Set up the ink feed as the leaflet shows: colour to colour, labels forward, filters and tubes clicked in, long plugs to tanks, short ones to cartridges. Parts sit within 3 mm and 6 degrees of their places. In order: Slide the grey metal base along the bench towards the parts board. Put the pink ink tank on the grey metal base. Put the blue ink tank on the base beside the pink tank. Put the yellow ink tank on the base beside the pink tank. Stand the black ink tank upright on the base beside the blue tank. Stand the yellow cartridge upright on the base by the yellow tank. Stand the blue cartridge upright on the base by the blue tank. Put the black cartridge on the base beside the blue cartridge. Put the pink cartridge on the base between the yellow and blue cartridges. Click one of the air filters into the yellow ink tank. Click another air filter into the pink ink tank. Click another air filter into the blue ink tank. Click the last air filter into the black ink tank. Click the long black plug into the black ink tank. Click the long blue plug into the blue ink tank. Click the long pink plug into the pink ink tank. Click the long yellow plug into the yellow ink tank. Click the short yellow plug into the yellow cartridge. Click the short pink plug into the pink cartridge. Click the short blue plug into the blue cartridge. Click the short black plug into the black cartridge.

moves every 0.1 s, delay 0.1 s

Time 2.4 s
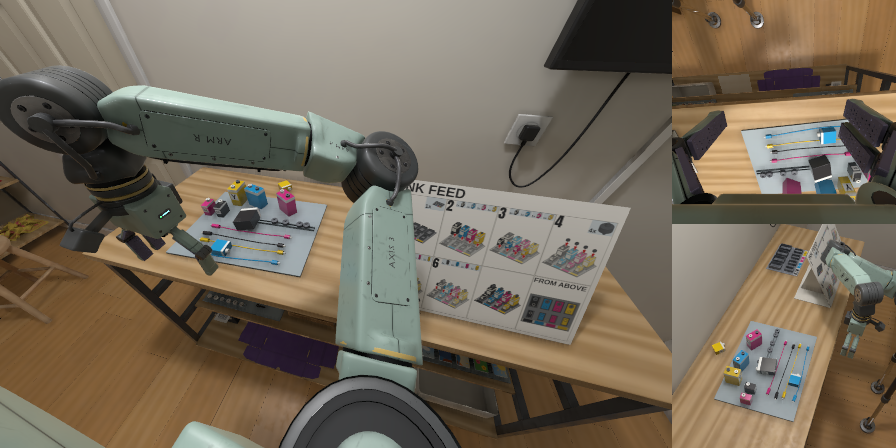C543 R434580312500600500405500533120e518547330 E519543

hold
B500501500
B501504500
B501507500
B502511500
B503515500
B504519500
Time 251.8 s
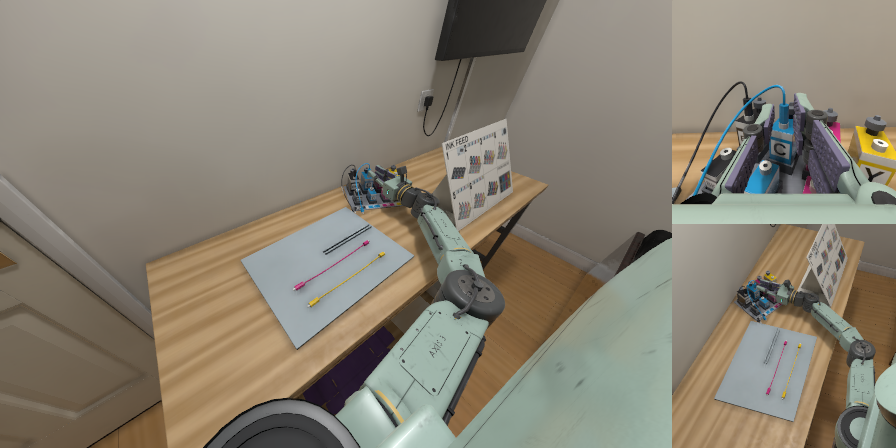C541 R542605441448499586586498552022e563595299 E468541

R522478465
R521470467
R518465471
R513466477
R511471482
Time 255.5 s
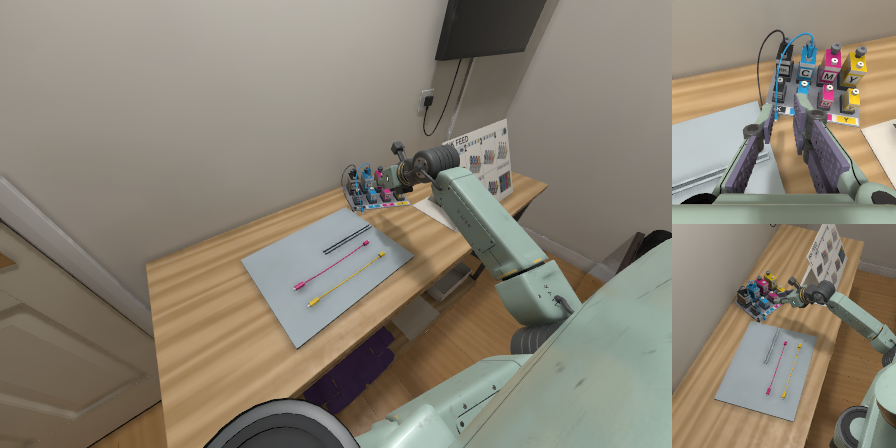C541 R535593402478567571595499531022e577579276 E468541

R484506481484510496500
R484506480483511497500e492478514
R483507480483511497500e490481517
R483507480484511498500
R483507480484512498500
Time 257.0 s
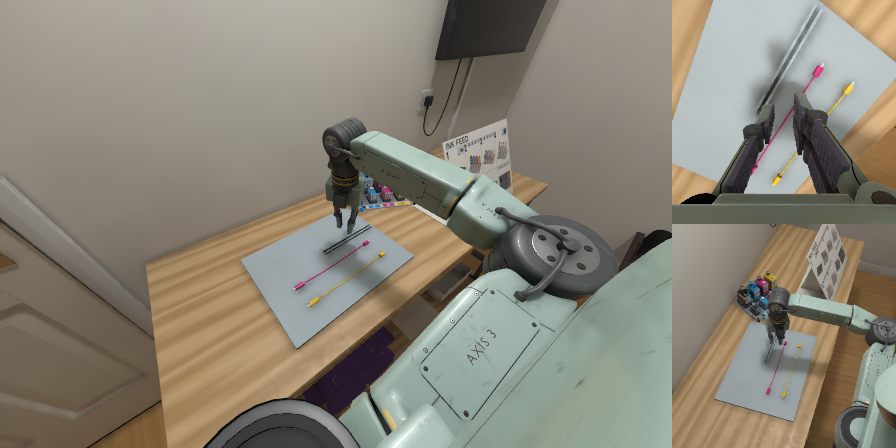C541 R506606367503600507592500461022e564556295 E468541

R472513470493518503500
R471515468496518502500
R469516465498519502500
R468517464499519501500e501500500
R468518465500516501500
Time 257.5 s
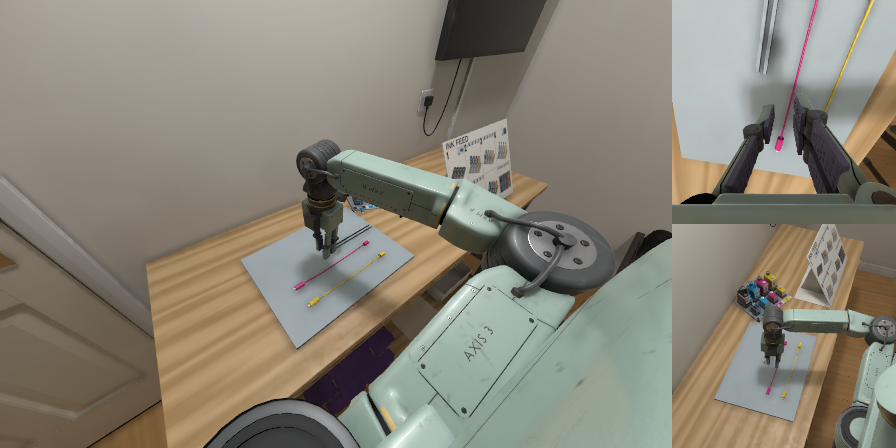C541 R491614349500600500574500433022e563555295 E468541

R471517469500513501500
R477516474499510500500
R483514481499507500500
R491509490500504501500
R496504496
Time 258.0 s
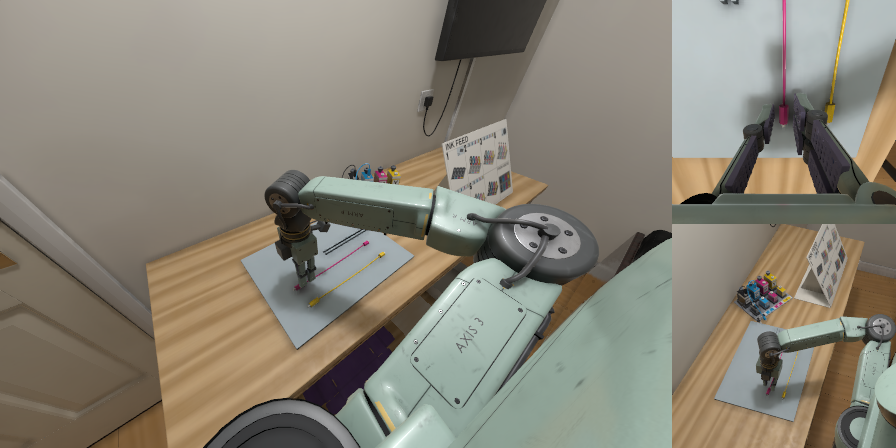C541 R480621337500600500562500421022e561554297 E468541

hold
hold
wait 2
R501502500
R501506500
R500510500
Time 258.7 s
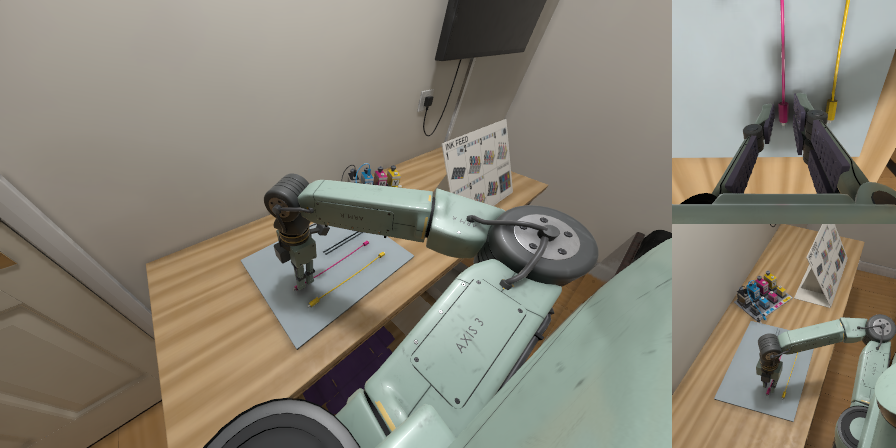C541 R480623337500600500562501421022e561555297 E468541

R499512500
R500511500
R500509500
R500506500
R500504500
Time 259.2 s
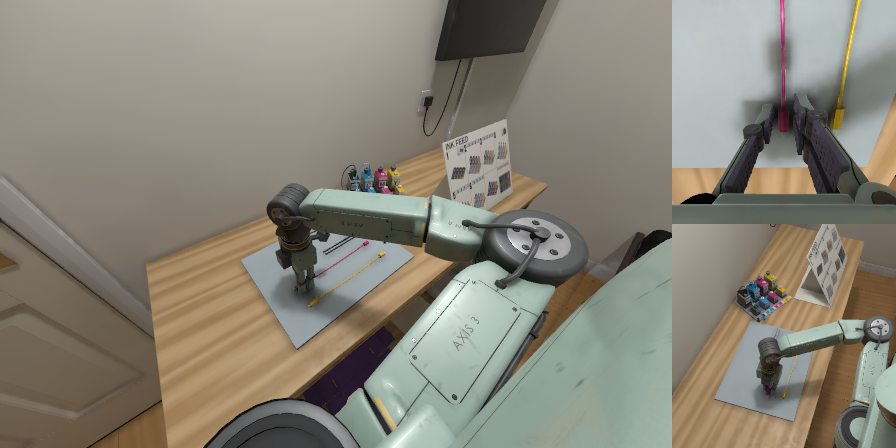C541 R480628337500600500562500421022e561557298 E468541

hold
R500501500500500499485
hold
hold
hold
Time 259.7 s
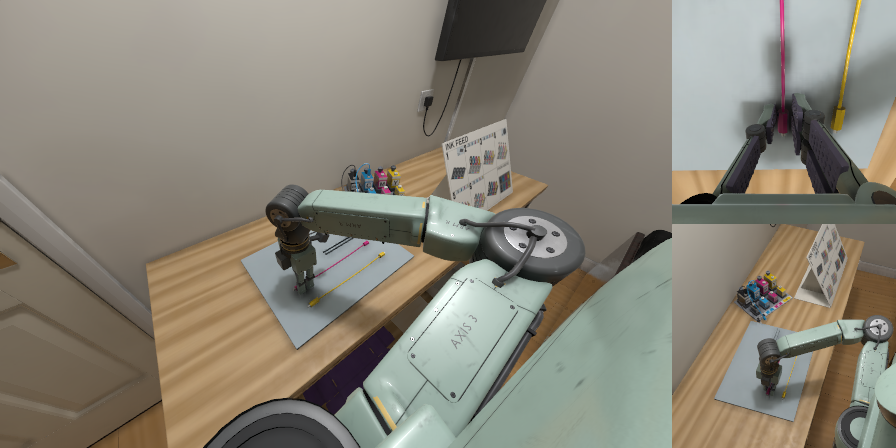C541 R480628337501600500562500421012e561557299 E468541

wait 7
R500501500
hold
R500502500
hold
hold
R500489500
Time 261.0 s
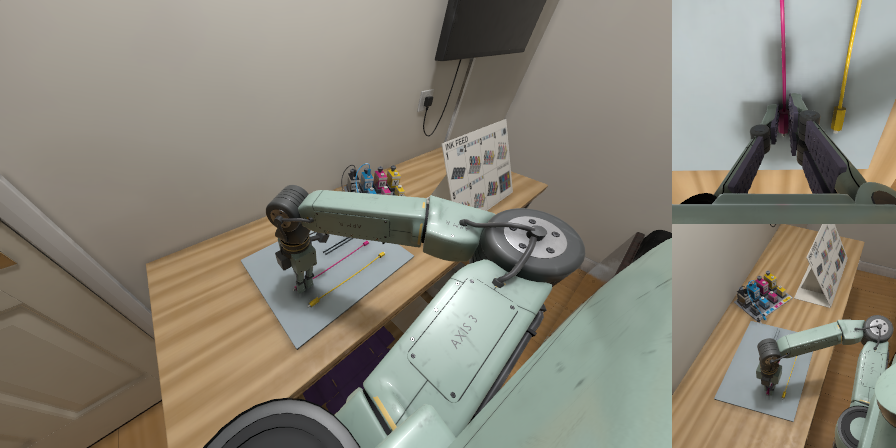C541 R480628337500600500562500421011e561557299 E468541

R500476500
R500461500
R500454500e499484493
R500448501
R500446500
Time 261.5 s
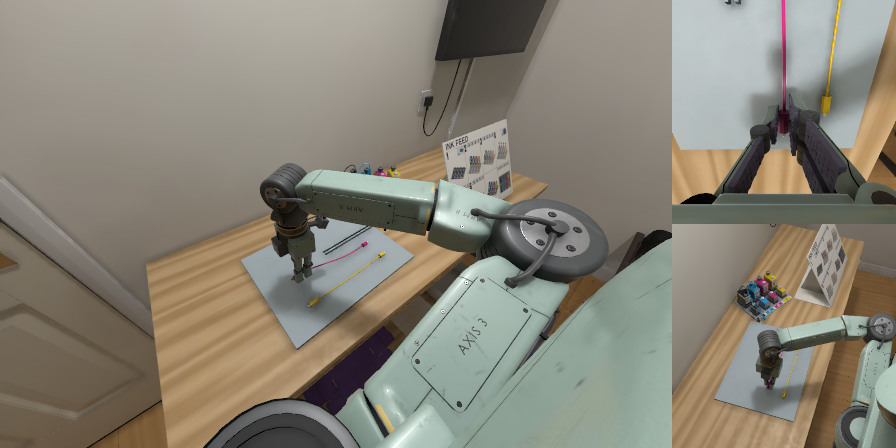C541 R480611337500600501562500421011e560549295 E468541

R500445500e495488499
R501445501499499500500e495497505
R504453505499497500500e495497505
R508462509499493500500
R516472516500488500500e498494498
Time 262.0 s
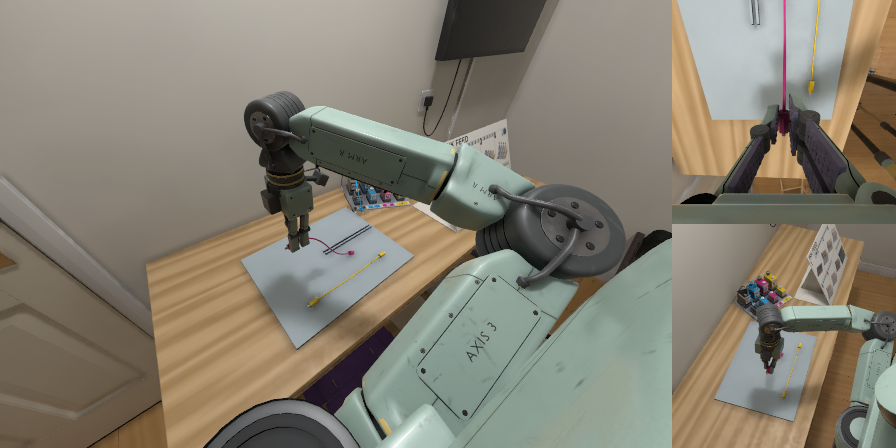C541 R481584339500600500564500423011e558544296 E468541

R522481522500484500500e501499498
R526487525500482500500e502505501
R526490526500481500500
R526491525501481499500
R526491525501481499500e499501502
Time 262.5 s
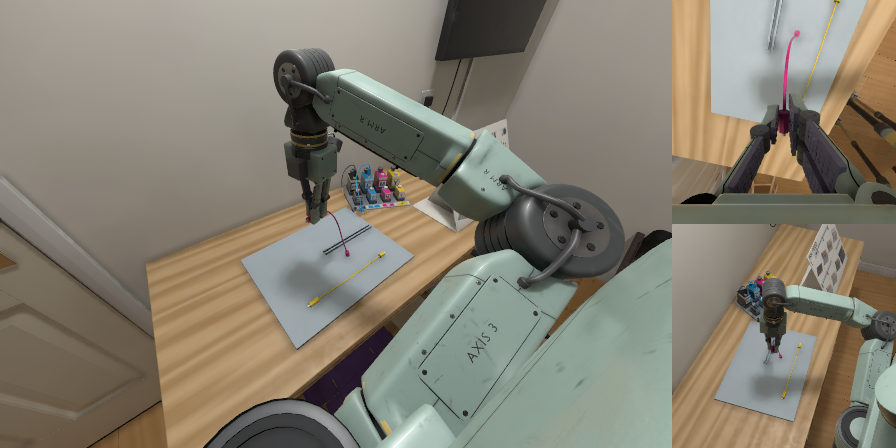C541 R493575350499600499584500446011e558547297 E468541

R526492525500481499500e498499501
R526493526500481499500e497494500
R526494526501481500500e496492500
R526493526501481500500e496495502
R526495526501481500500
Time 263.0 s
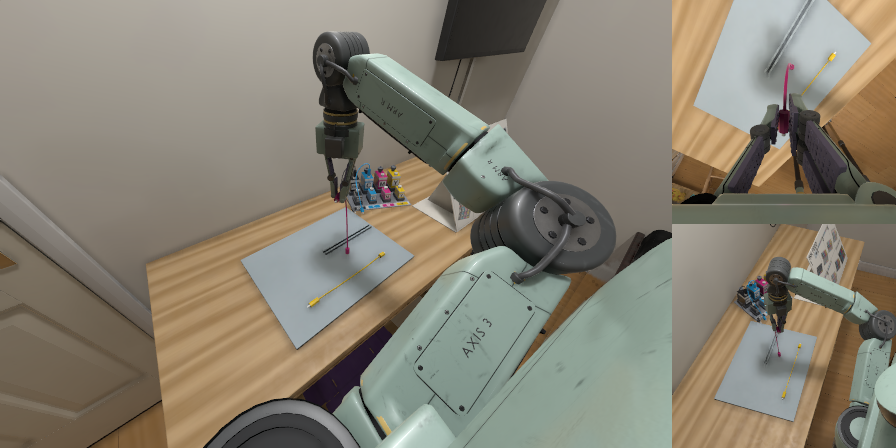C541 R507571363500600499597500477011e557545297 E468541

R525496525501481500500
R526497525501482499500
R526496526501481499500e491492505
R526497526501481499500e489491506
R525497525501481499500
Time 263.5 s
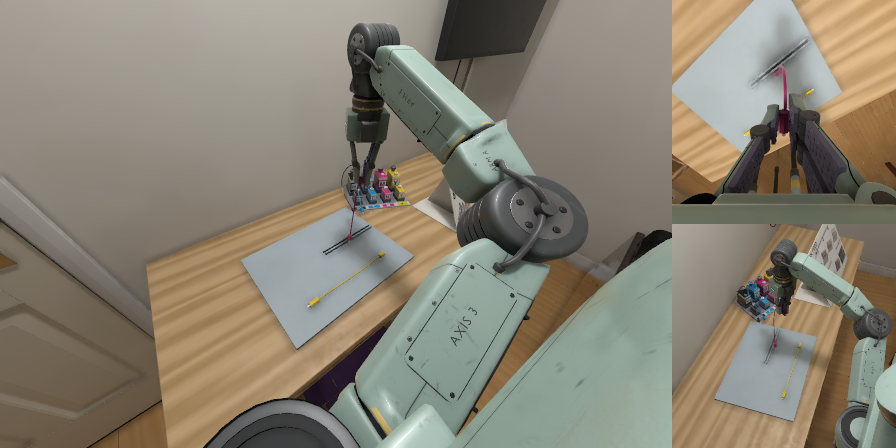C541 R520569377500600499599500512011e552544301 E468541

R524498524501482500500
R522498522501480500500
R514499514501468499500
R505500506501454499500
R500500501501447499500
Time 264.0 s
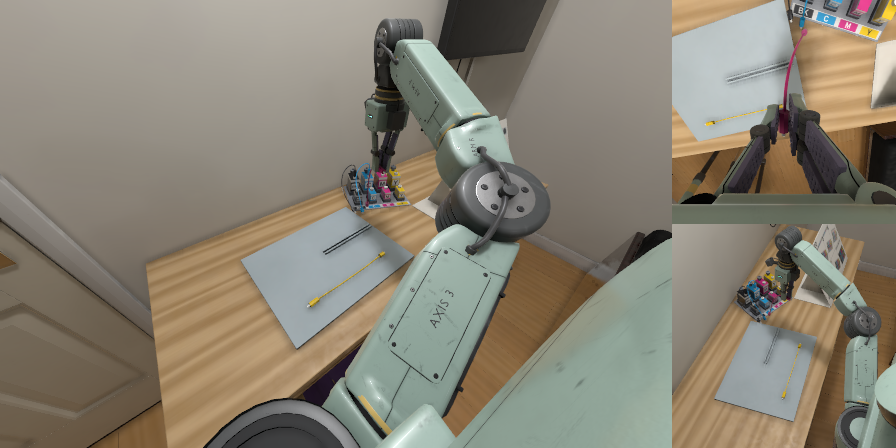C541 R531568387500600500584500555011e548545307 E468541

R500500500500445500500
R500500500500445500500
R500501500500444500500
R500501500500445500500
R500500500500448500500
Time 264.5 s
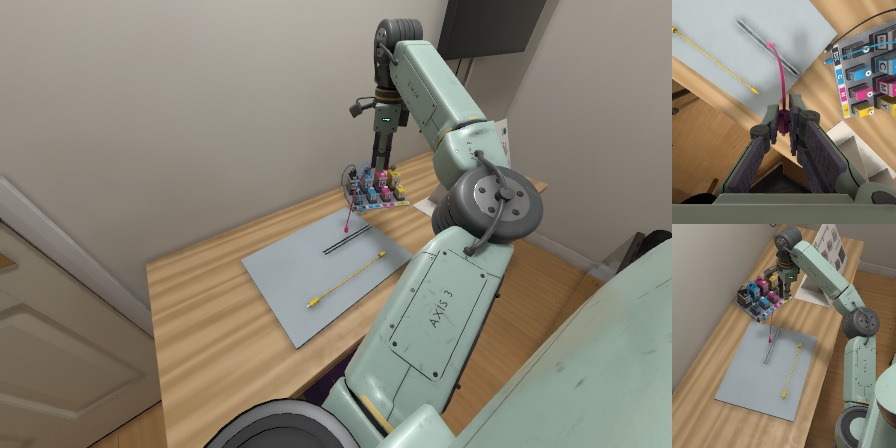C541 R531568387500600500500500600011e548547307 E468541

R499499500500467500500e499497499
hold
hold
R501500500500500500500
hold
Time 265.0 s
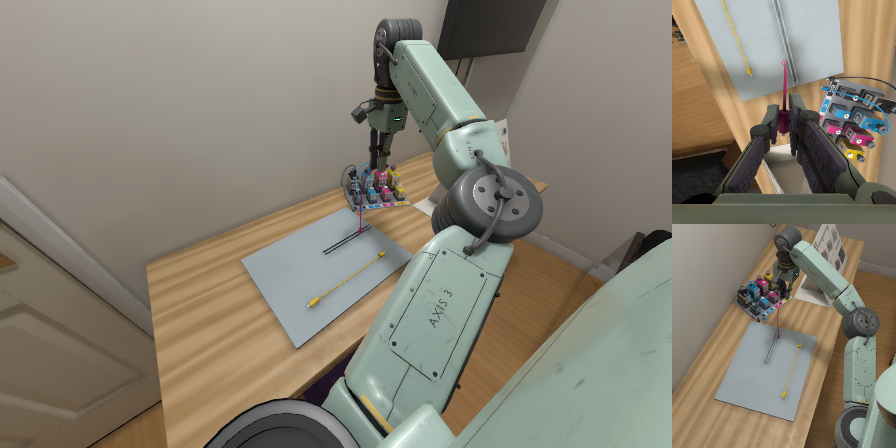C541 R530568387500600500462500592011e548546307 E468541

hold
hold
hold
R499502500
R498505502500498502500
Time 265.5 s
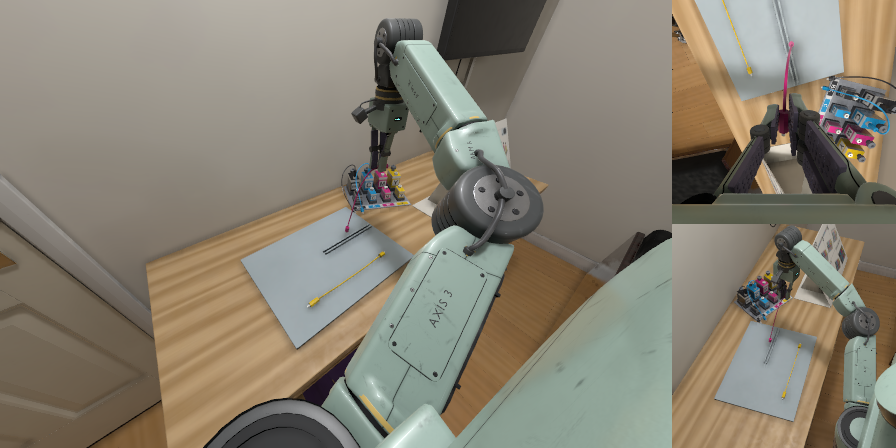C541 R531568387500600500461500592011e548546307 E468541

R496511506500497505500e501501500
R494515509501497509500e503502499
R491518510501497512500e504504499
R489519511501497516500e504506499
R488517512501499520500e504506499
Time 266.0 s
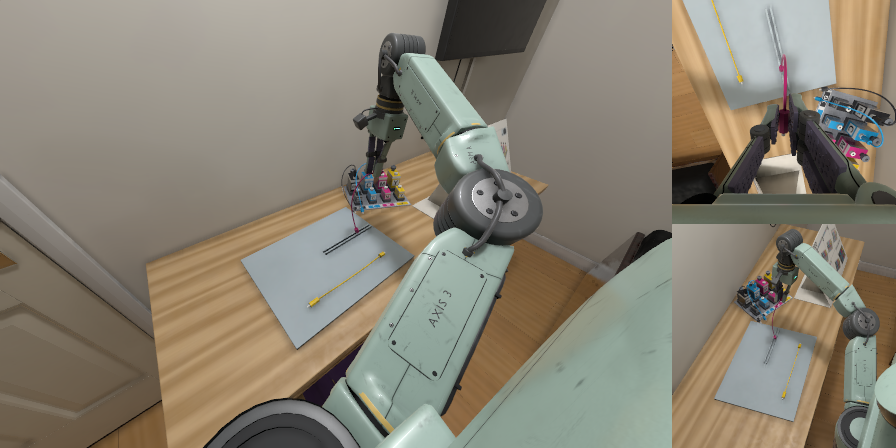C541 R527575390486599500457494590011e549548307 E468541

R488512512502503523500e507508497
R489507512503507526500e512510494
R493502513504511530500e518512489
R498497514506515533500e526514480
R506491514508520534500e534517470
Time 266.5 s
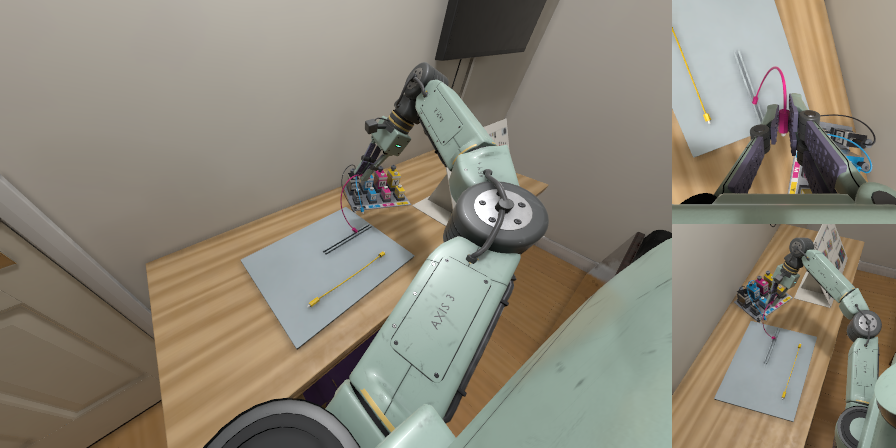C541 R522580397444582509475473593011e556553303 E468541

R513488514510523533500e537516461
R520486513511523529500e534515457
R525487511512523524500e531515457
R530488510512523521500e526512457
R534491508512523518500e523514459
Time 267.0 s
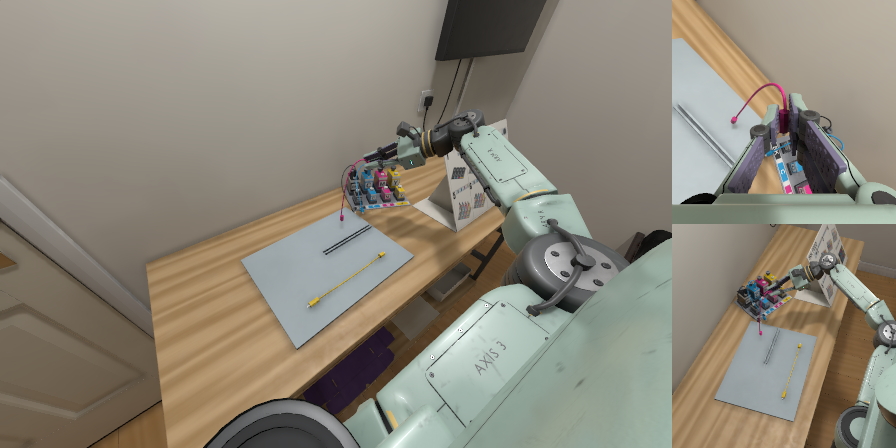C541 R531574404423542548529456585011e572561283 E468541

R537494507512522515500e519516462
R539496505512521512500e515515466
R540499503511520510500e512516470
R540502501510519508500e511520474
R537504500509516506500e508520479
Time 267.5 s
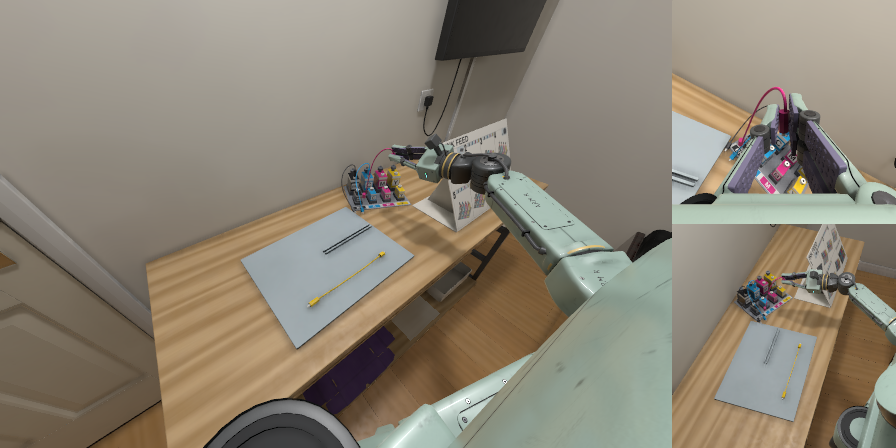C541 R551571407442512580568453556011e580569266 E468541

R532505499507513504500e506520484
R525505499505510503500e504518489
R516502499504507502500e502509491
R507502499e501505496
Re500501498
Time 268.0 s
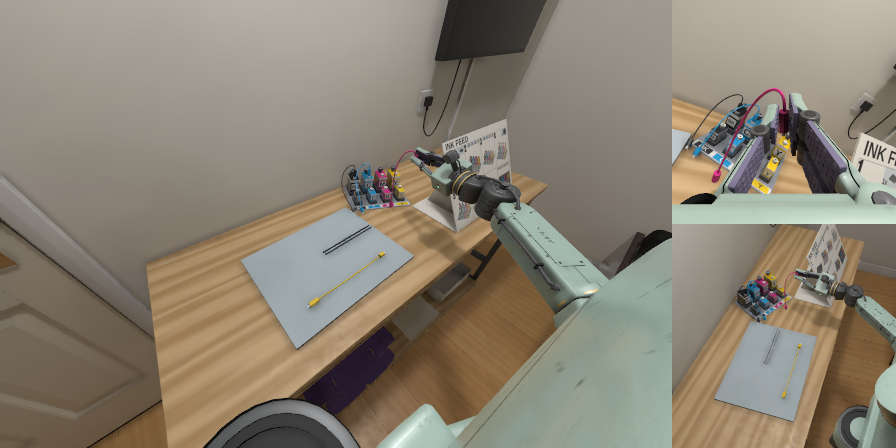C541 R564573406458500591580452537011e581575261 E468541

hold
hold
hold
hold
hold
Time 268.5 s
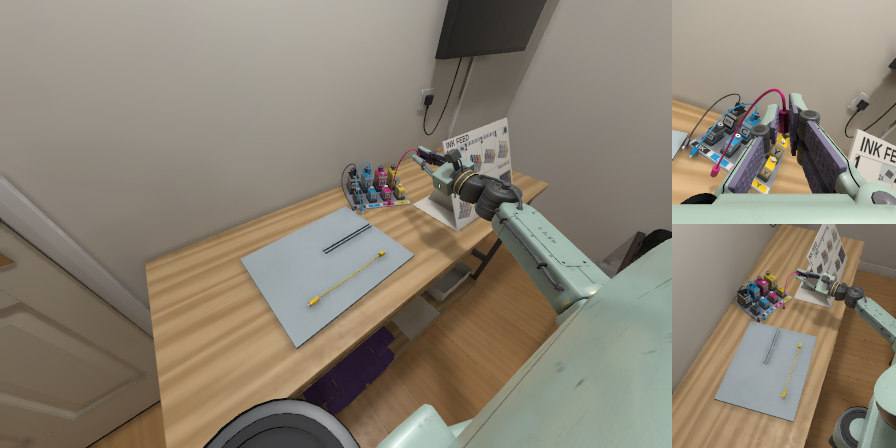C541 R564573406458500591580452537011e581575261 E468541

hold
hold
hold
hold
hold
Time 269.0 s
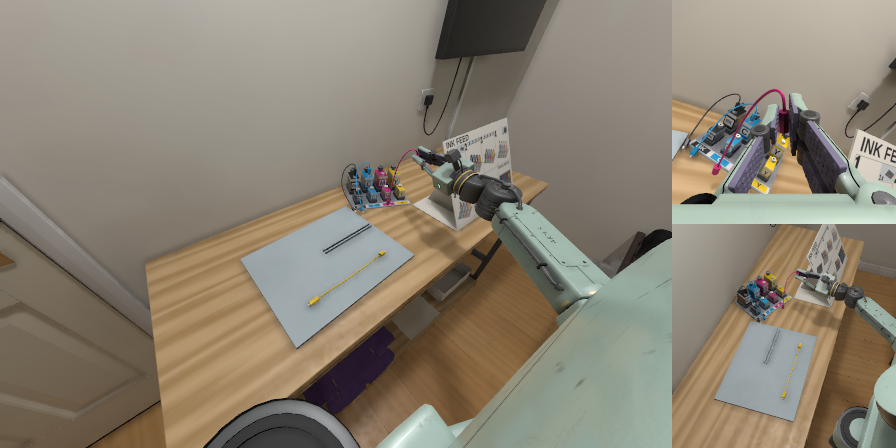C541 R564573406458500591580452537011e581575261 E468541

hold
hold
R501513500497500506500
R502526499493500513500
R503534500492500518500
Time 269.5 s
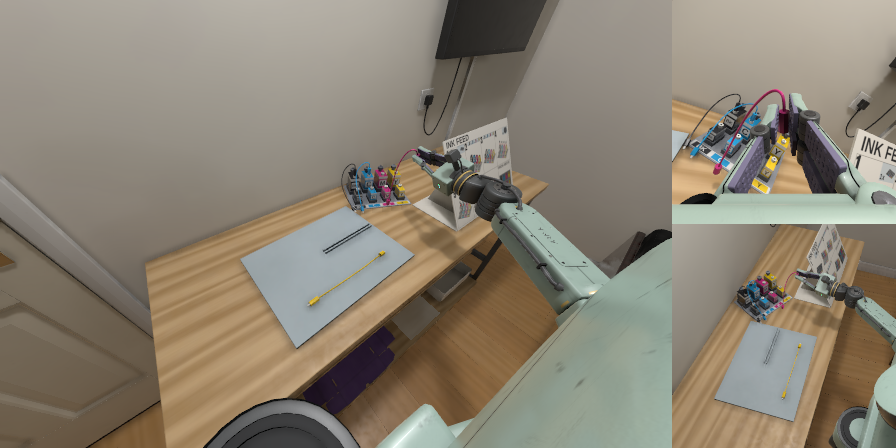C541 R564576406458500591582458538011e582577261 E468541

R502533503492500518500
R499533513492500517500
R495533525492500516500
R492530534493500513500
R489527539494500511500e487509541
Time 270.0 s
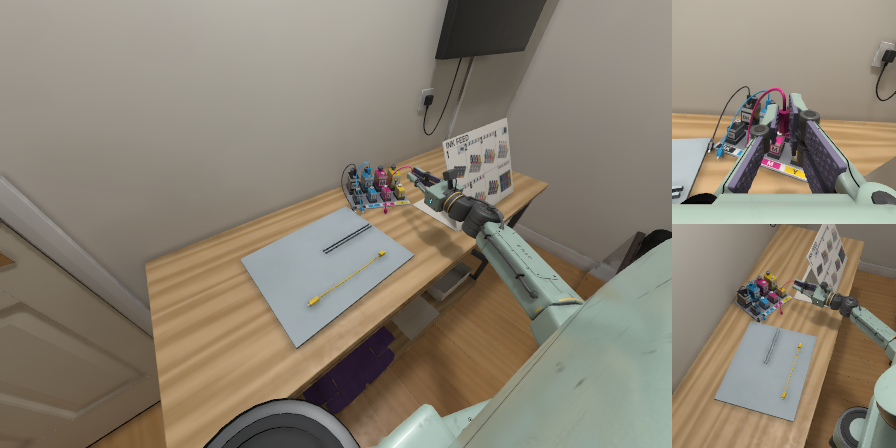C541 R563593413457500590590491543011e579586270 E468541

R487518544497501507500
R485510548
R484505548
R484504547
R486503541500501499500
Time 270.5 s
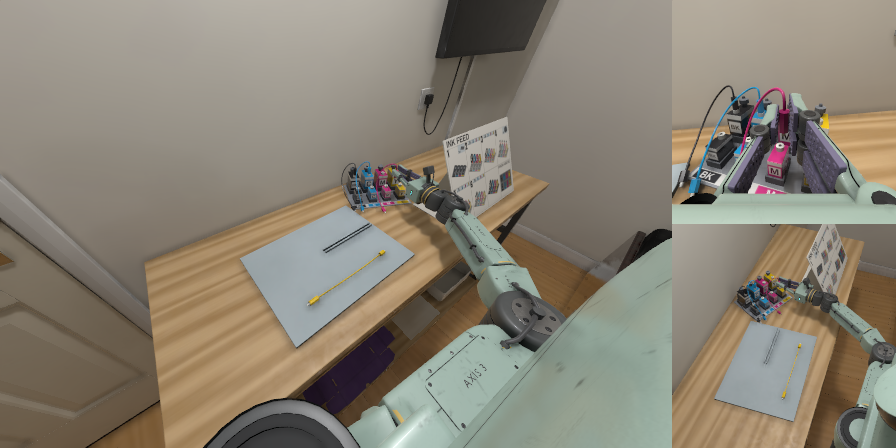C541 R556600437457500590590500543011e567589295 E468541

R487501537501501498500
R490500529
R492500522
R496500512
hold
